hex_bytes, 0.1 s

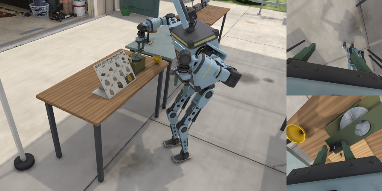R 25 930 2236, 0 100 0, -77 0 -63, 44. L 263 753 1220, 0 100 0, -34 0 94, 110. Base. Camera 1134, 3 55 83, 100 -5 0

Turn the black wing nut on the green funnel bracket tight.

8027FB7FF8037F75559A1800800800800800800000800800800
